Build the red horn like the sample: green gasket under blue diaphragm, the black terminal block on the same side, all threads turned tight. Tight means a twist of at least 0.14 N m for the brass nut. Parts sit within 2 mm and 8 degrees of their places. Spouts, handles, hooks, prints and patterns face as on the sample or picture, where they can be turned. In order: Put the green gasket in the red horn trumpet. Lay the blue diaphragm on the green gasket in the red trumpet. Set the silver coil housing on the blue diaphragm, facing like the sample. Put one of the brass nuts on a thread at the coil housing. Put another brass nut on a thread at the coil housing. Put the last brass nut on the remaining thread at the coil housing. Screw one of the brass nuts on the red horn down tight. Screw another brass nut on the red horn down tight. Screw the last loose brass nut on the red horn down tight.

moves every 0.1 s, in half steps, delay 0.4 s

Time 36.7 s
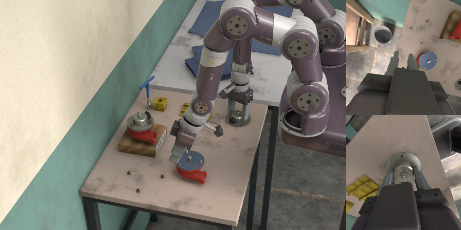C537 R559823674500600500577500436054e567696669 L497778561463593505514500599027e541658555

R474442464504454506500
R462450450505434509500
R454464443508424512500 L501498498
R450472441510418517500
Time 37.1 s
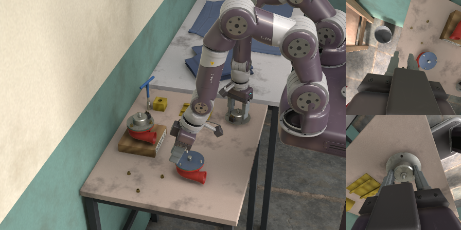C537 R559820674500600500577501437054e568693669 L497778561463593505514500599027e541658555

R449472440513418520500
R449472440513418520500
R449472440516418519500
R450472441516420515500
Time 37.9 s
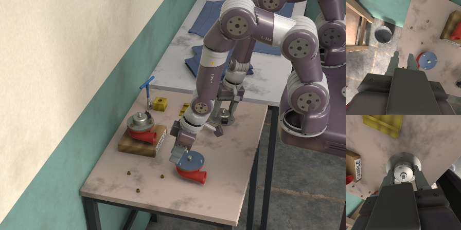C537 R540805652477597505592520534054e579684645 L497778561463593505514500599027e541658555

R460476445516426492500
R472482458512444492500
R484488476507468494500
R488488487503480497500
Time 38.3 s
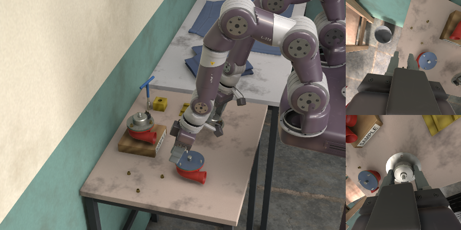C537 R530800640470595501557517581054e577682638 L497778561463593505514500599027e541658555

R492490488501484496500
R492490488501484496500
R492492488504484495500
R490492487504484495500
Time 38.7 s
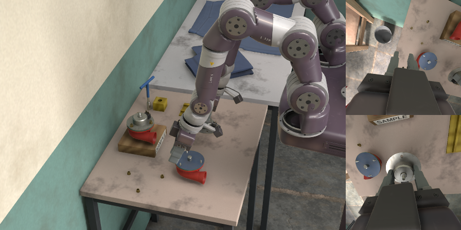C537 R524797631476597499521506598054e564676633 L496778561463593505514500599027e541658555

R493494486503484497500
R490490487503482497500
R489486480505472493500
R476480464510448487500
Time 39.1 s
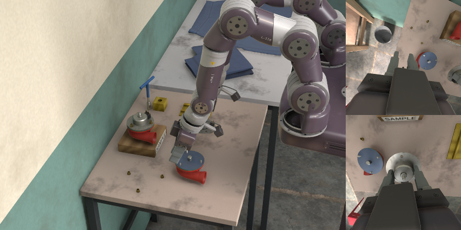C537 R522796628480598498509504600054e558674631 L497778561463593505514500599027e541658555

R465476453512432481500
R464476451508430480500
R472480456504440484500
R480484468502454490500
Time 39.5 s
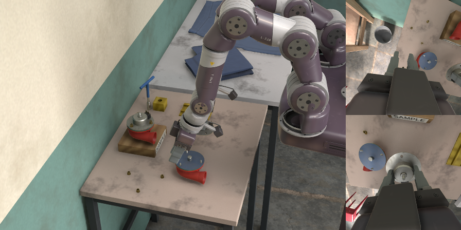C537 R520795625484599497494502600054e555673629 L497778561463593505514500599027e541658555

R487486480500470494500
R495492491501486498500
hold
hold
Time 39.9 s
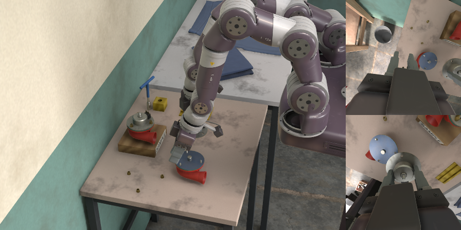C537 R513791616499600500449500586054e553676623 L496778561463593505514500599027e541658555

hold
hold
hold
R503496503
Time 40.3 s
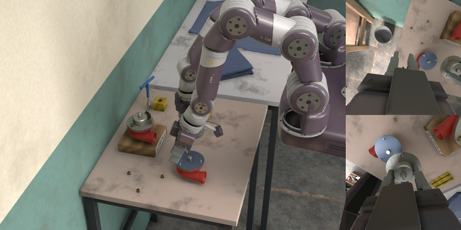C537 R511790613501600500437501578054e553678621 L497778561463593505514500599027e541658555

hold
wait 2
B503498502
B512491510
B526482522
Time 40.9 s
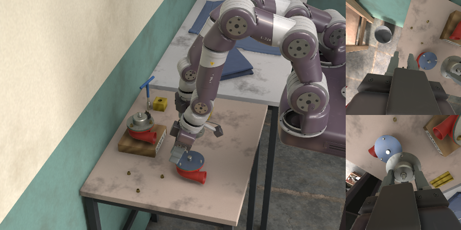C537 R511790613501600500438500578054e553678621 L497778561463593505514500599027e541658555

R499500508 B536476531
B539474532
B534477528
B522484518
